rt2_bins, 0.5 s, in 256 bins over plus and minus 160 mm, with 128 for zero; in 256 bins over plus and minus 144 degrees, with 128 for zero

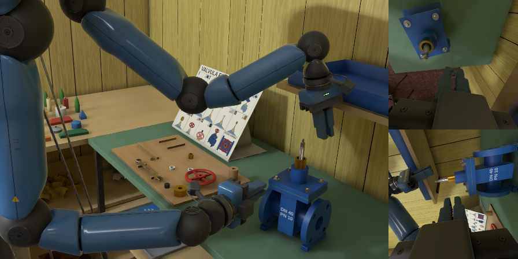R 521 -16 991, 68 73 0, 0 0 -100, 7. L 700 120 1082, 25 -2 -97, 88 42 22, 12. Base. Camera 373 -938 1497, 0 93 -37, 100 1 2

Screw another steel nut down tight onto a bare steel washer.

0 128 128 128 128 128 128 232 131 123 52 129 139 138 228 128 128 128
